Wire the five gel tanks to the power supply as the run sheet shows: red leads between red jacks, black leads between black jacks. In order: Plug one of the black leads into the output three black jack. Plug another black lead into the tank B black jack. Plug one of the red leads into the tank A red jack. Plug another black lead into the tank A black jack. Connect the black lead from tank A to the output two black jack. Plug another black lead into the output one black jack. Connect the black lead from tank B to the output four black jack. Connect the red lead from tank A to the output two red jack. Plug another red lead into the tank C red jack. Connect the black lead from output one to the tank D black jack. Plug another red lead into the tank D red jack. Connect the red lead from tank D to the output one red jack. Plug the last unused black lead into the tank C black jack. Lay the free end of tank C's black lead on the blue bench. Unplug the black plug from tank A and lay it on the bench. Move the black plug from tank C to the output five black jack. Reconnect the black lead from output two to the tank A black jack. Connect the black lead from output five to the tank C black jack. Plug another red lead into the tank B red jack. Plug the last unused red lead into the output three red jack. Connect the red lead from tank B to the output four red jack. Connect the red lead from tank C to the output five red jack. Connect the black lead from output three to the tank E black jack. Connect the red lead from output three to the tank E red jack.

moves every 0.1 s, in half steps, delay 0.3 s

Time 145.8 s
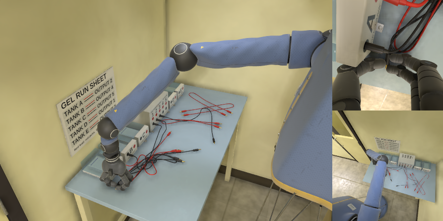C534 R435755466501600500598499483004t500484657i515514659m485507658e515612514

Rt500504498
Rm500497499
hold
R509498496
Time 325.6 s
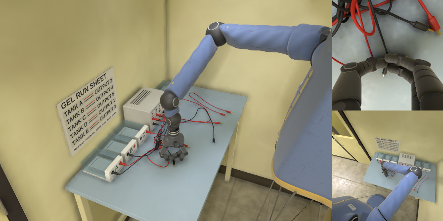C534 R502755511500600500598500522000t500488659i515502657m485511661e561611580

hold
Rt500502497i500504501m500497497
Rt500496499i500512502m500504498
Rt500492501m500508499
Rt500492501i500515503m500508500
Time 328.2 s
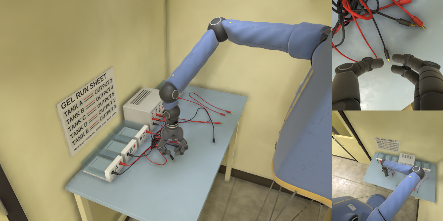C534 R500746513500600499599500516017t500479658i515519660m485519660e563606583

R496506507500486500500
hold
hold
hold
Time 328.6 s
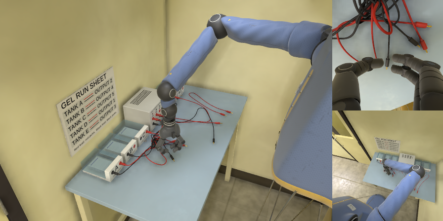C534 R497747518500600500589500547017t500479658i515519660m485519660e562602582

hold
R501516496514500509500
R501532494526500513500
R504532493518502510500
R501524494507502504500
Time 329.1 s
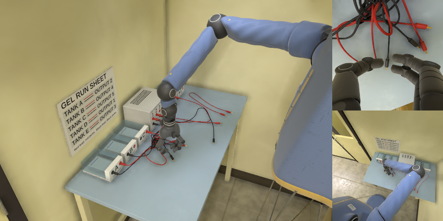C534 R497747518500600500588500547017t500479658i515519660m485519660e562602582

R502514498
hold
R502498498
hold
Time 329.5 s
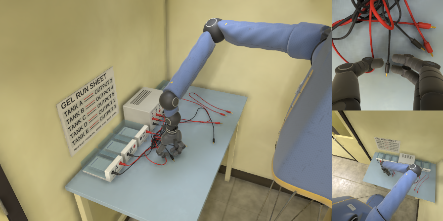C534 R497754518494599512589500546017t500479658i515519660m485519660e557606578

hold
Rt500504500i500496500m500496500
Rt500505500m500495500
Rt500505500i500495500
Rt500504500i500495500m500495500
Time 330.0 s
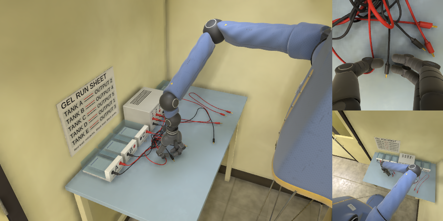C534 R498754518494599513589500546017t500479658i515519660m485519660e557606578

Rt500503500i500495500m500495500
Rt500503500i500495500m500495500
Rt500498500i500495500m500501500
Ri500495500
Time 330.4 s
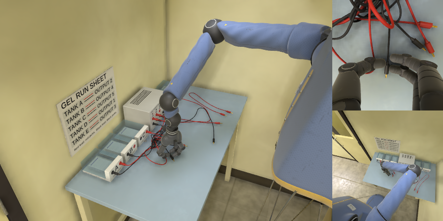C534 R498754518494599513589500546007t500485659i515514660m485514660e557606578

Ri500495500
Ri500495500
R500494498t500502499i500500499m500498499
R500482498t500505498i500499498m500496498
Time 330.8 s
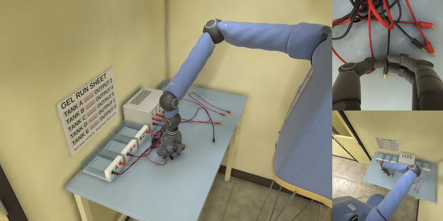C534 R498754518494599513589500546004t500484659i515508660m485513660e557606578

R500468498t500507497i500498498m500495498
R500460498
R501458496t500506497
R501472496i500497499m500495499e500480502
